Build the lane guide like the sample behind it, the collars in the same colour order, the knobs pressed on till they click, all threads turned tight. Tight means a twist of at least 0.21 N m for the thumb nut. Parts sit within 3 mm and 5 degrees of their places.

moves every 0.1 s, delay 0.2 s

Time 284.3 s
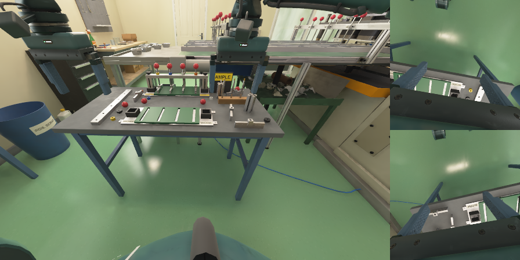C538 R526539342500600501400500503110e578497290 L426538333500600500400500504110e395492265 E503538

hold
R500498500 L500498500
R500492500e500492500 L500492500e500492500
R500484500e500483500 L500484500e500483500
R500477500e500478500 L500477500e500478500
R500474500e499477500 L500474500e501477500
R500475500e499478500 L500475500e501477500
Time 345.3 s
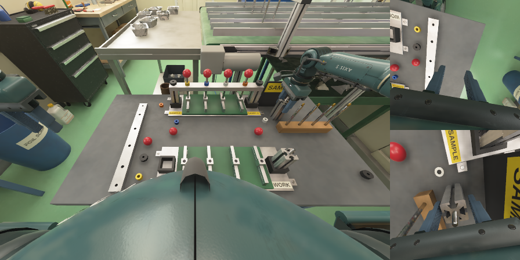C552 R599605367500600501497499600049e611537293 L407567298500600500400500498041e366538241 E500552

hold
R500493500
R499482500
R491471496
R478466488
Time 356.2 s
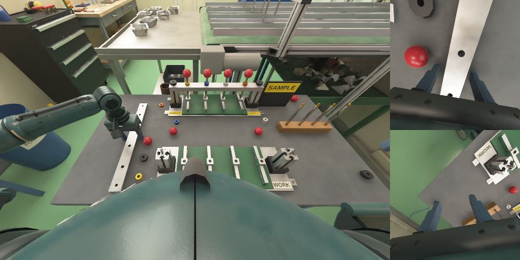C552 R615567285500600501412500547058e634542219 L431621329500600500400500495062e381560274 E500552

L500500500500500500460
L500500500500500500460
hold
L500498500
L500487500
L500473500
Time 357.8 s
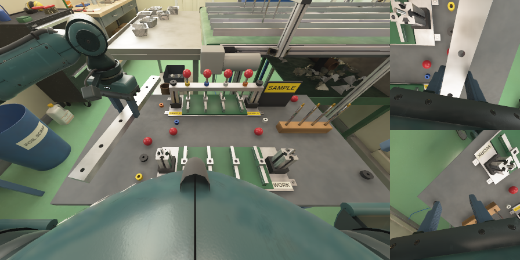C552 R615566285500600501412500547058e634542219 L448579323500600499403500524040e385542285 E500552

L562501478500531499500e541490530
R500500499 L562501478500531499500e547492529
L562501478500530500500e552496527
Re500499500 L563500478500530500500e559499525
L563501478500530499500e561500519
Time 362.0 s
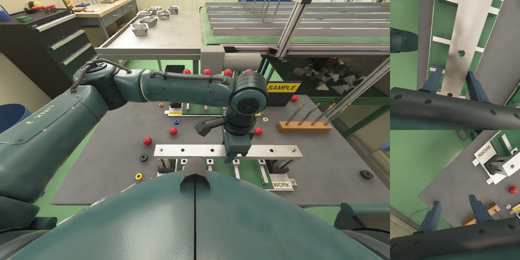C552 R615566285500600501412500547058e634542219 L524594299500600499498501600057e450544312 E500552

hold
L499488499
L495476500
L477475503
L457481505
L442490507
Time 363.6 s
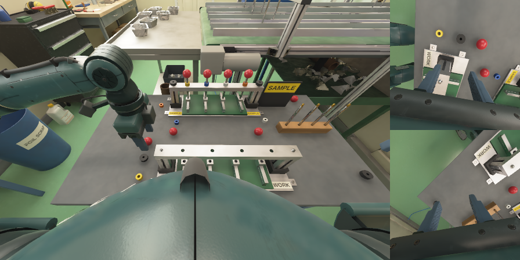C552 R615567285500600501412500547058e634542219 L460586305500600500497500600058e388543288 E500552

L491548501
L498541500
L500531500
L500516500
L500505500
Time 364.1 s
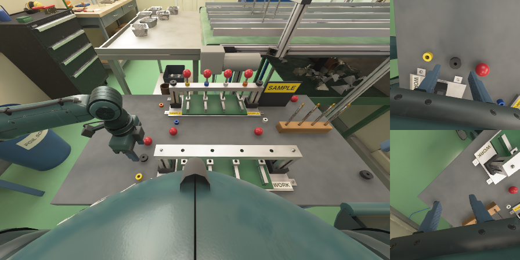C552 R615567285500600501412500547058e634542219 L449608305500600499497501600058e380552277 E500552

hold
hold
hold
L500509500500500500495
L501518501
L501521501
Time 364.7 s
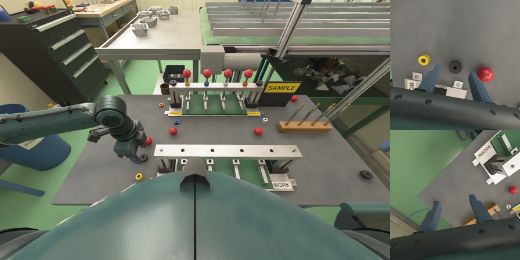C552 R615567285500600501412500547058e634542219 L449613306500600499497501600058e380553276 E500552

L501518501
L500511499
L500504500
hold
hold
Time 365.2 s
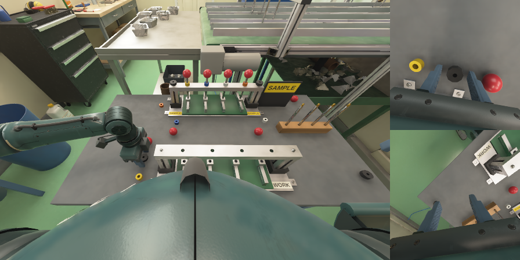C552 R615567285500600501412500547058e634542219 L449621306500600499497501600053e381557276 E500552

L500500500500500500460
L500500500500500500460
L500500500500500500460
L500500500500500500460
L500500500500500500465
hold
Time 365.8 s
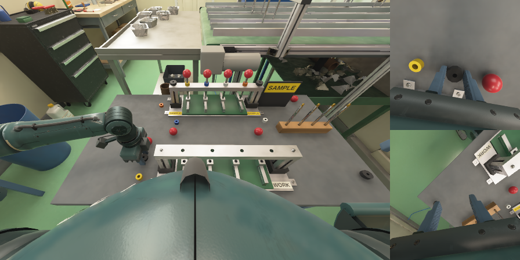C552 R615567285500600501412500547058e634542219 L449621306500600499497501600031e381557276 E500552

L500494500
L500483500
L500469500
L500456500e497480503
L501447500e498476505
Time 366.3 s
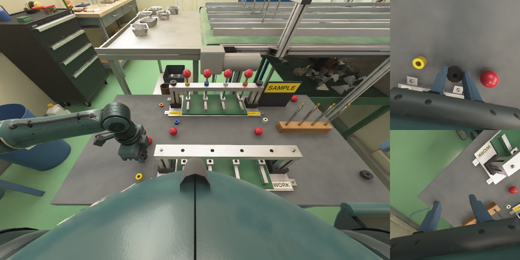C552 R615567285500600501412500547058e634542219 L449616306500600499497501600031e381556276 E500552

L504443499e502477508
L515448495e510480517
L531461489499501500500
L543474485499502500500
L549484483500502500500
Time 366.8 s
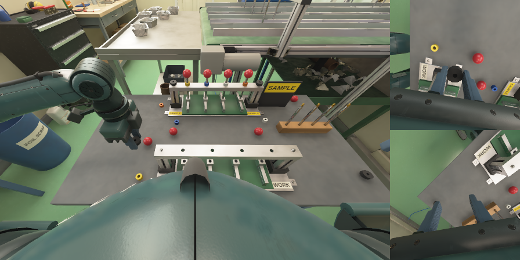C552 R615566285500600501412500547058e634542219 L453589305500600500497500600031e382544281 E500552

L541494485
L527502490
L514506495
hold
hold
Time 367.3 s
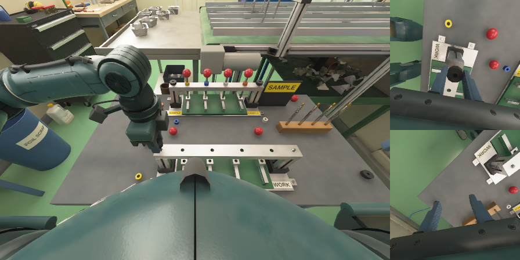C552 R615566285500600501412500547058e634542219 L473584298499600499499501600031e399541298 E500552

hold
L500501500
L500502500
L500504500
L500505500
L500506500
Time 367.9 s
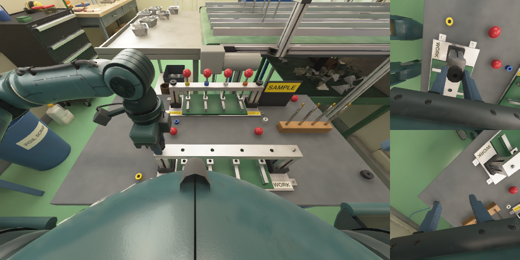C552 R615566285500600501412500547058e634542219 L474585298500600499499501600031e400542298 E500552

L500505500
hold
hold
L500501500500500500519
hold
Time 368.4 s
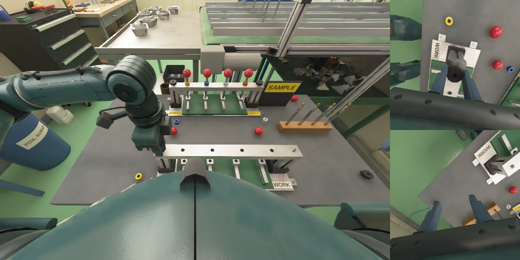C552 R615566285500600501412500547058e634542219 L474587298500600499499501600031e400544298 E500552

hold
hold
hold
hold
R508508502500503500495e499497494 L495491500500497500500
R517518504500506500500e498492488 L488482500500492500500
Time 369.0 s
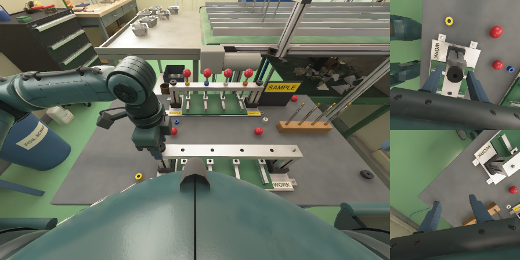C552 R615566285500600501412500547058e634542219 L474587298500600499499501600050e400544298 E500552

R527529505500510500500e497488486 L473482501500481500500
R534536507500512500500e497490489 L457485502500471500500
R538540508500514500500e499495495 L446486502500464500500
R541543507500515499500 L442486502500461500500
R543545507500516499500 L442486502500460500500
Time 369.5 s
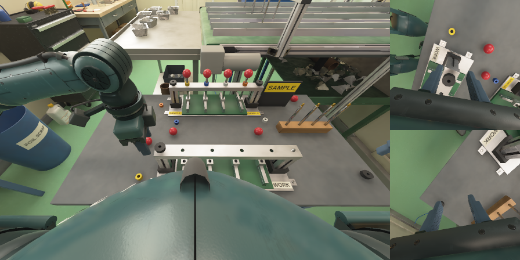C552 R625578288500600500419500558053e633539215 L463581298500600500474500596050e390540290 E500552

R542545508501516500500 L442486502500460501500
R539542508501515500500 L442486502499461501500
R535539507500513499500 L442486502499461500500
R525532505500509499500 L445487502500463500500
R516525504500506499500 L449488501500465501500
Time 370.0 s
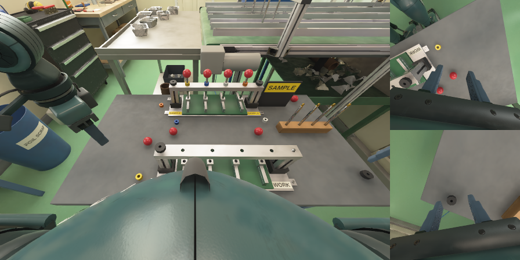C552 R649603293500600500440500580053e634537221 L429572298501600499412501548050e369537254 E500552

R507514502 L459490501500473501500
R502505501 L471493501500481501500
L485497501500490501500
hold
hold
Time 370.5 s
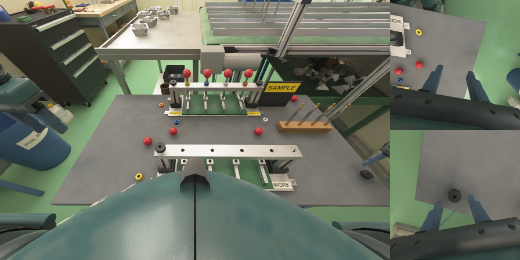C552 R654612294500600500446500584053e635538224 L408567298501600500400501501050e366537241 E500552

hold
R500509500
R500518500
R500522500
R500519500e502503504
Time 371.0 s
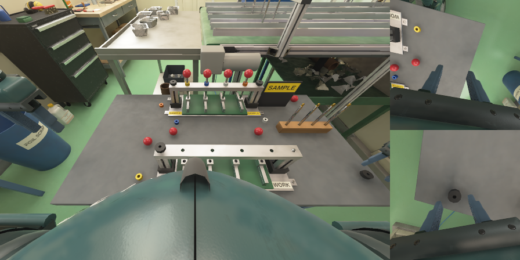C552 R654614294501600500446500584053e635538225 L407567298500600500400500498050e366537241 E500552

R499511500e501504501
hold
R500500500
hold
R500500500501500500460
